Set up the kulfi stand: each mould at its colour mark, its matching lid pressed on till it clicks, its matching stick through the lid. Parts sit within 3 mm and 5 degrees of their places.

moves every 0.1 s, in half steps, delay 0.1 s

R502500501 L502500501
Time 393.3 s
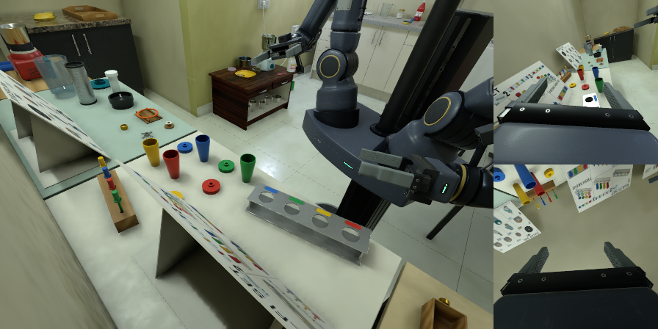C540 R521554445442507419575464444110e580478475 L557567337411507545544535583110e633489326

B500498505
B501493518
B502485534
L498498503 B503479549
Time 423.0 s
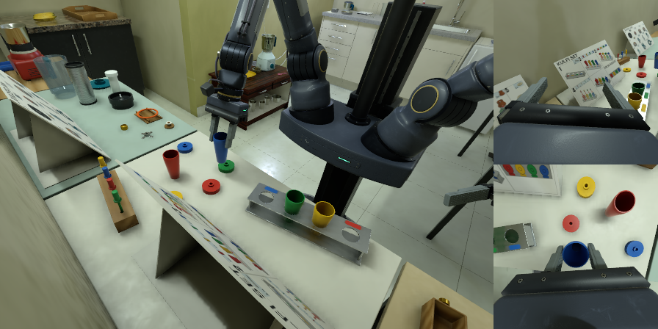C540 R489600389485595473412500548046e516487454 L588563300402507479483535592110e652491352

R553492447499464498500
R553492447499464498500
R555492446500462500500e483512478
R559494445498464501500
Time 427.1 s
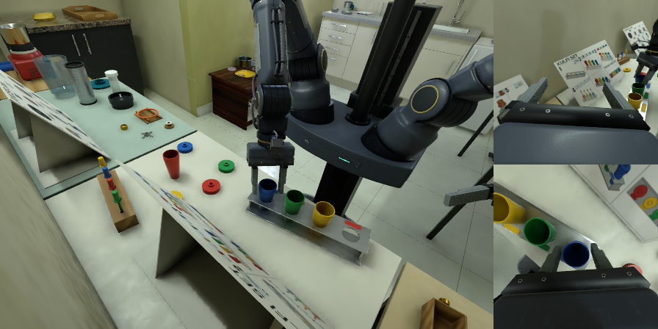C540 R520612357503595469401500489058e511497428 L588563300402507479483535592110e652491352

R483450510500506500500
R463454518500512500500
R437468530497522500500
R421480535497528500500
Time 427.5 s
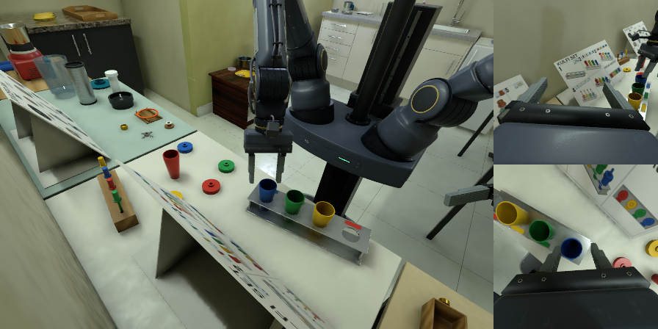C540 R515603360501595469400500496067e511493437 L588563300402507479483535592110e652491352

R416488538498532501500
R416494538498534501500
R418498537497536500500
R419500536497536500500
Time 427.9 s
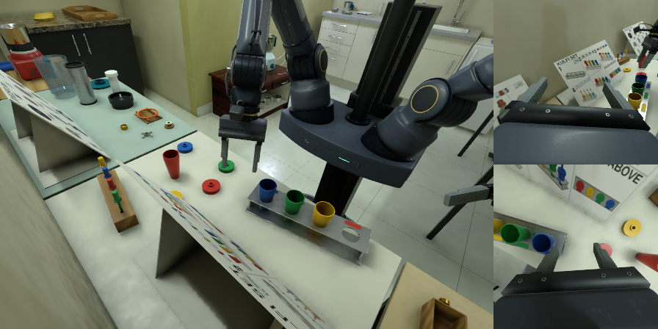C540 R497601367493594468402500520068e510492443 L588563300402507479483535592110e652491352

R419500536498534501500
R419502536498534501500
R419502536498534501500
R416502538498534501500
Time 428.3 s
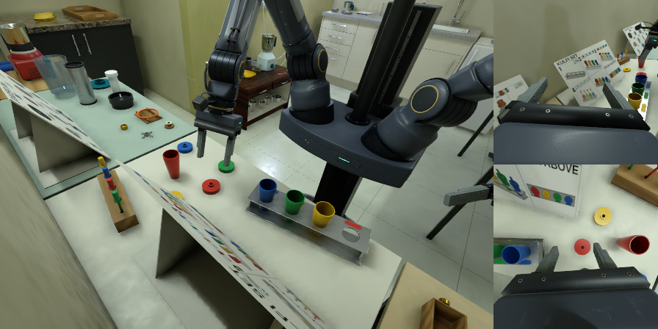C540 R479601374485594469411500545068e508493446 L588563300402507479483535592110e652491352

R411504542498534501500
R408506544500532503500
R413506541500526503500
R421506537498522501500
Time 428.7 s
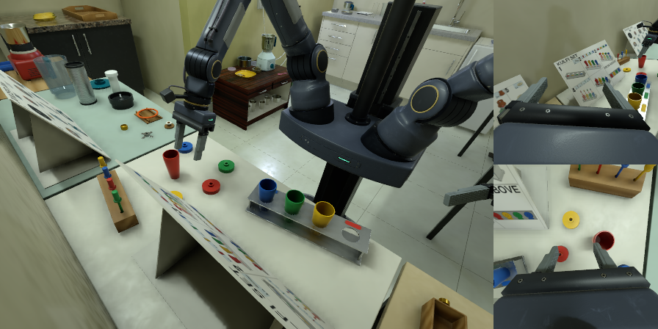C540 R460603383477594473424500565068e504495447 L588563300402507479483535592110e652491352

R442504526498514501500
R465502516
R486500508
hold
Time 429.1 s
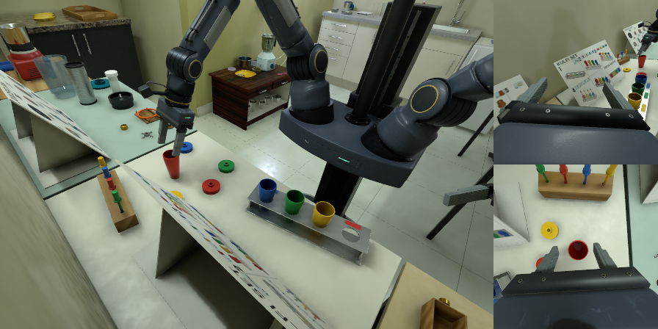C540 R448604387475593475430500571068e501497448 L588563300402507479483535592110e652491352

hold
hold
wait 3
R503512500
R503528500500502500500
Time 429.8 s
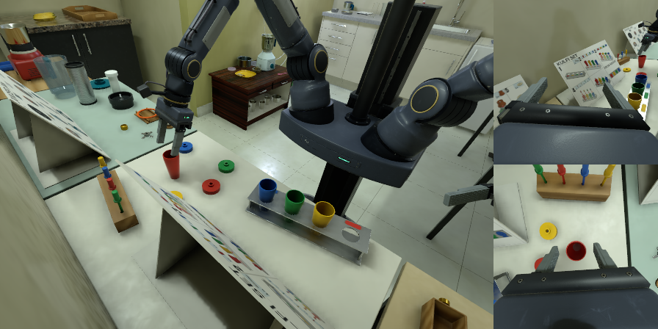C540 R448604387474593474429500571068e501498447 L588563300402507479483535592110e652491352

R503540500
R501542502500500500487
R501536502
R501526502
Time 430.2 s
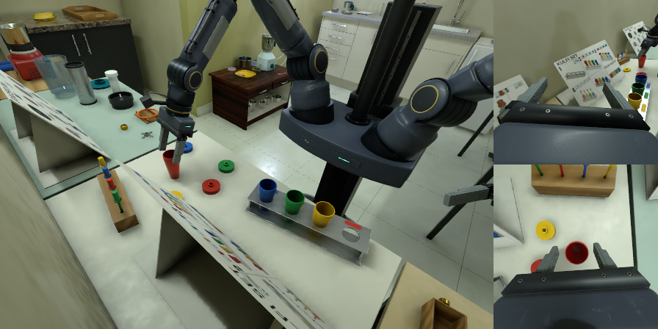C540 R449612387474593475430500571068e498501443 L588563300402507479483535592110e652491352

R501512502
hold
hold
R500498503500500500460
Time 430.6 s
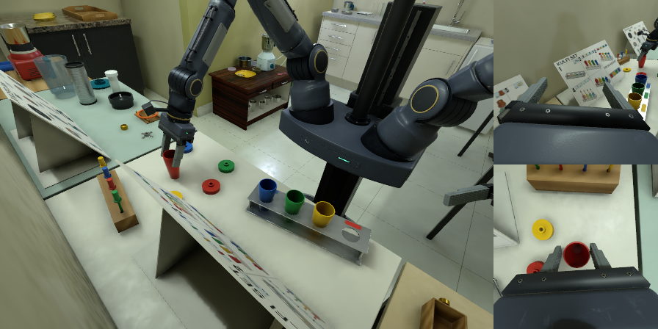C540 R449615387474593475430500571055e497502443 L588563300402507479483535592110e652491352

R500498503500500500460
R501498502500500500490
R501498502500500500490
R501498502500500500490
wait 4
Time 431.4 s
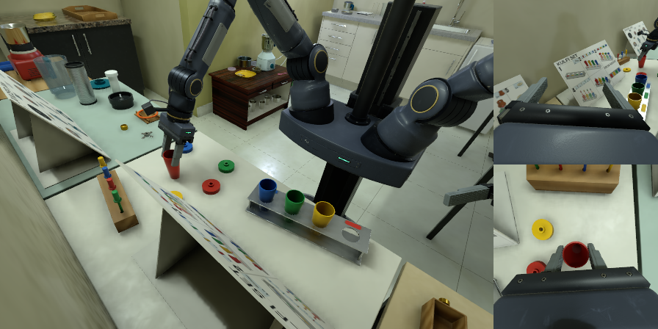C540 R449615387474593475430500571046e497502443 L588563300402507479483535592110e652491352

R501480502
R507460500
R529450486500494500500
R553452470500488500500
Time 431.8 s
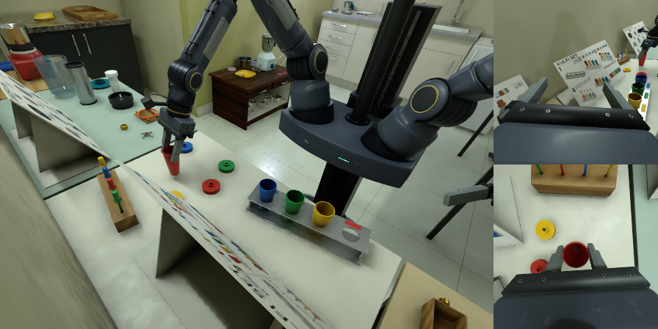C540 R451608386475593474429500570046e501498445 L588563300402507479483535592110e652491352

R572458456500484500500
R584464449500482500500
R592466446500478500500e529480496
R593468447500476500500
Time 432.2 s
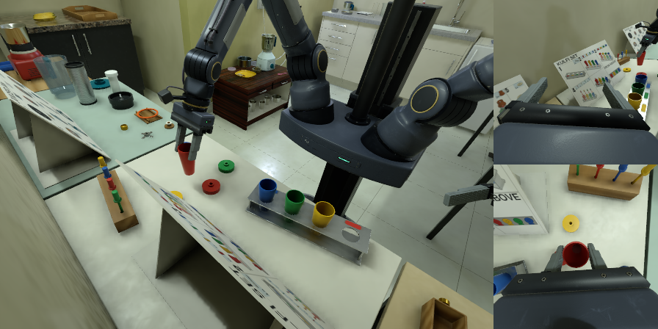C540 R466601377477593472421500562046e507494444 L588563300402507479483535592110e652491352

R591468449500476500500
R590470447499474498500
R592470446499472498500
R591472449500474500500
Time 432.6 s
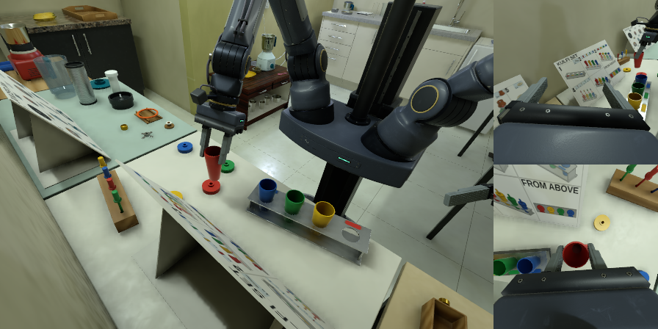C540 R486594365483593468411500545046e513490443 L588563300402507479483535592110e652491352

R594472449500472500500
R596472448500470500500
R594476449499472498500
R597478449499472498500
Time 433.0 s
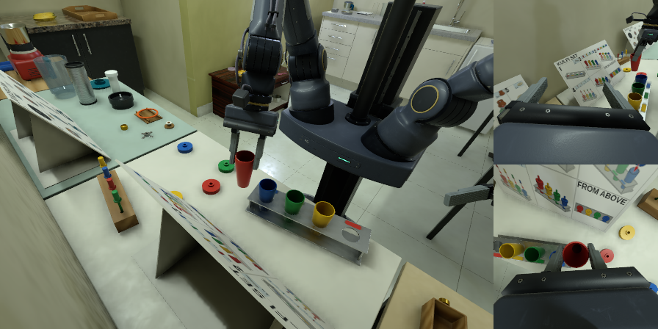C540 R509588352491593465403500523046e518489437 L588563300402507479483535592110e652491352

R595480451500472500500
R595482453500472500500
R596484455499472498500
R597486457499474498500
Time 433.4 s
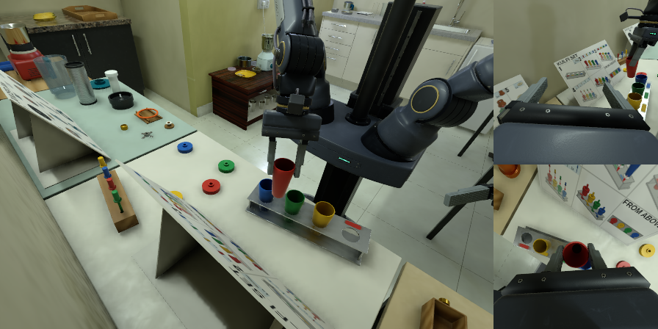C540 R530585342499593464400500503046e522490430 L588563300402507479483535592110e652491352

R603492457500474500500
R603500460500474500500
R599514465500476500500
R598528471499478498500
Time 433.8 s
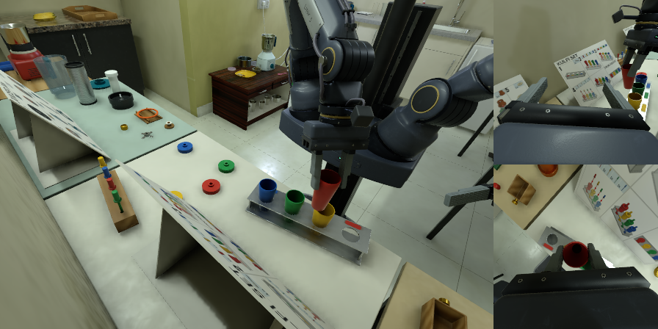C540 R552585333506594465401500484046e528493419 L588563300402507479483535592110e652491352

R588542481497482500500
R574550489497484500500
R555544496500490500500
R534534502
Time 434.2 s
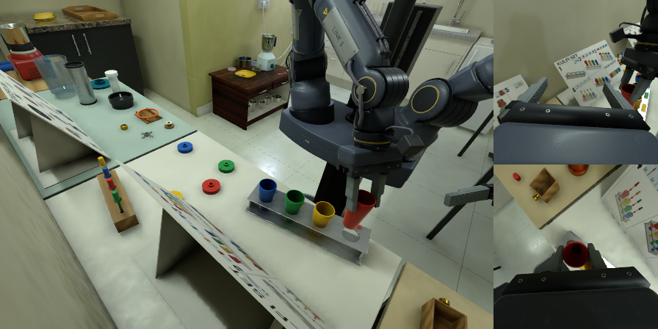C540 R568595330510593466404500472046e535498410 L588563300402507479483535592110e652491352

R515516504
hold
hold
hold
hold
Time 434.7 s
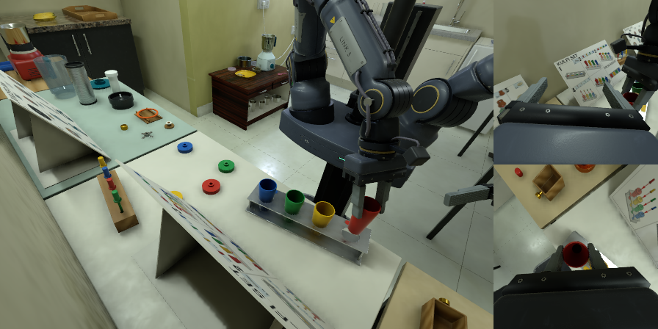C540 R570597330510593466404500472046e536498408 L588563300402507479483535592110e652491352

hold
R498498504
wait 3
R500514503
R500532503
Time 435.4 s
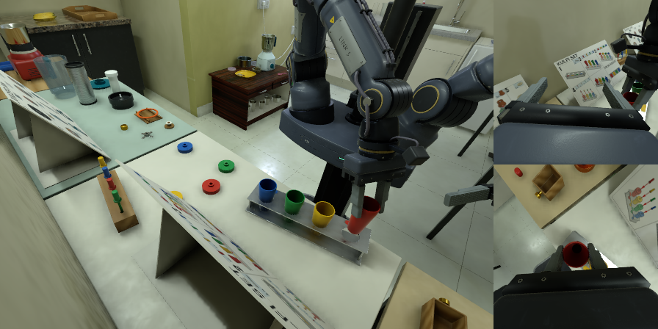C540 R570598330510593466404500472046e536499408 L588563300402507479483535592110e652491352

R501546502
R500550503
R500546503
R500536503
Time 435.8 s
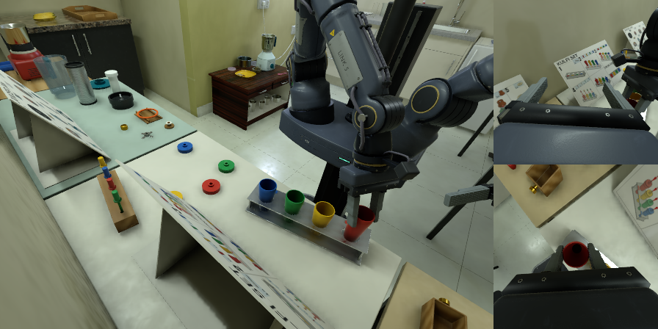C540 R570608330510594466404500472046e538503403 L588563300402507479483535592110e652491352

R500524503
R500520503
R500512503
hold
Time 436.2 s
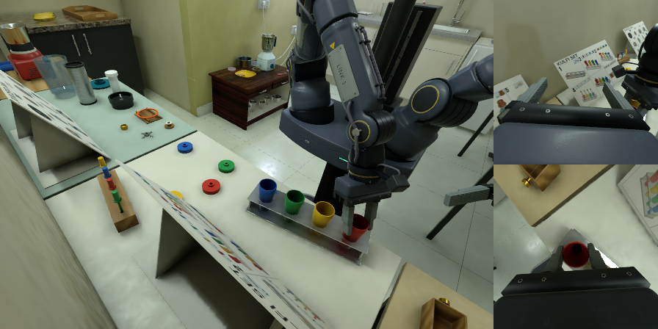C540 R570613330510593466404500472046e539504401 L588563300402507479483535592110e652491352

hold
R500498503
hold
hold
hold
R500498503500500500512
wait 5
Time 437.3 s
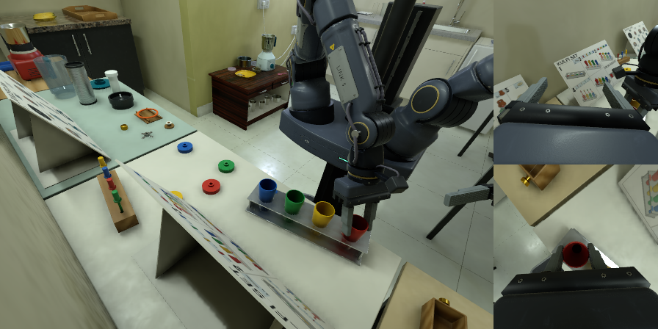C540 R570613330510594466404500472047e539504401 L588563300402507479483535592110e652491352

hold
hold
R501490502
R501472502
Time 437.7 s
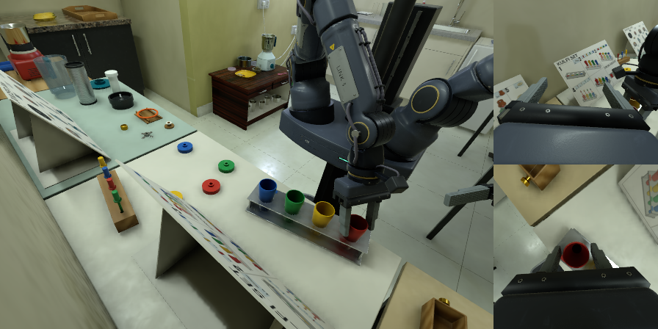C540 R570613330510594466404500472058e539504401 L588563300402507479483535592110e652491352

R491456504500500500517
R470450510500504500500
R444454515500510500500
R416468521500516500500
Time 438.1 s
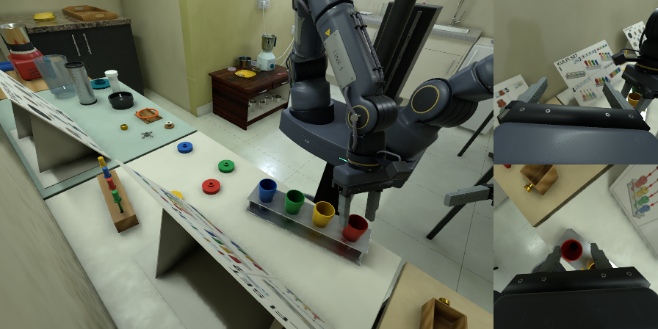C540 R564603331509593465403500476058e534499408 L588563300402507479483535592110e652491352

R394482525500522500500
R386490528500526500500
R386496531500526500500
R390500530500526500500
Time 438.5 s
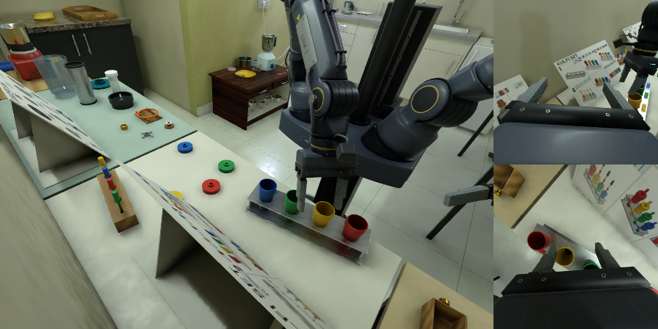C540 R540601336503593464400500493075e525496416 L588563300402507479483535592110e652491352

R387506533500530500500
R390512533498530501500
R388516534498530501500
R391518538500530500500
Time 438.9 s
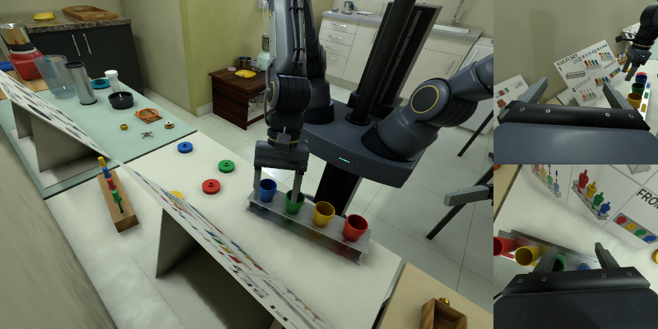C540 R519603342496593464401500512075e520496421 L588563300402507479483535592110e652491352

R392520539500530500500
R390522540500530500500
R391524542500528500500
R394524542501528502500
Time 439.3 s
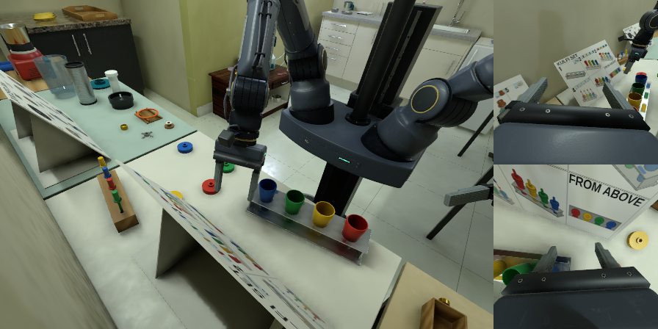C540 R492608350488593466407501536075e511499425 L588563300402507479483535592110e652491352

R393526541501526502500
R396526538500522500500
R393528538498520501500
R398528531498518501500
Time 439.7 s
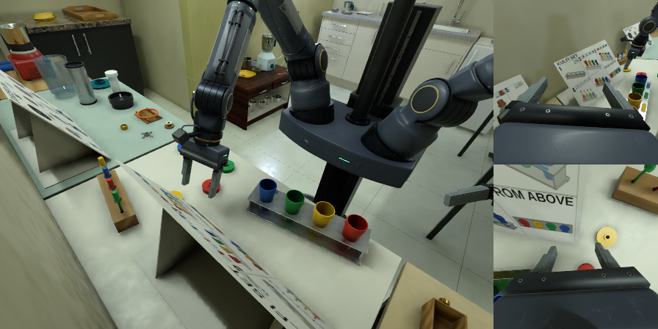C540 R469614358482593469415500552075e503504427 L588563300402507479483535592110e652491352

R412526523500514500500
R435520517500508500500
R459512509
R484504505
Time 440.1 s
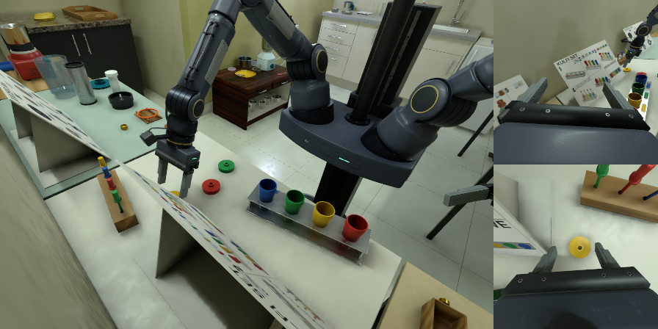C540 R455619361480593471418500558075e496510428 L588563300402507479483535592110e652491352

hold
R500498503
hold
R501504502
